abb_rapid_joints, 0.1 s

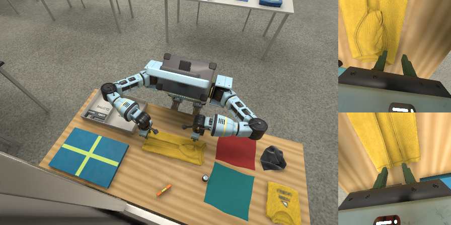R joints 136 39 -96 114 100 -87 -16, 465 -152 84, 0 1 -100, 100 -1 0, 40. L joints 137 45 -95 132 101 -88 -4, 378 163 83, 0 0 -100, -100 0 0, 40. Torso joints 309. Base. Camera 878 167 1136, -51 -19 -84, -33 95 -2
T_ROB_R: MoveAbsJ [136.0,39.4,-96.3,113.8,99.6,-87.0,-16.0], vmax, fine, tool0;
T_ROB_R: g_MoveTo 39.8;
T_ROB_L: MoveAbsJ [136.8,45.2,-94.6,132.0,100.6,-87.5,-3.9], vmax, fine, tool0;
T_ROB_L: g_MoveTo 39.8;
Set_torso [309.0];
Set_base [0.0,0.0,0.0];

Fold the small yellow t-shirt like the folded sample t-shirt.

T_ROB_R: MoveAbsJ [136.2,39.4,-96.2,113.9,99.7,-87.1,-16.0], vmax, fine, tool0;
T_ROB_L: MoveAbsJ [134.2,45.4,-91.3,132.0,100.1,-89.7,-3.5], vmax, fine, tool0;
Set_torso [307.3];
Set_base [-0.1,0.0,0.0];
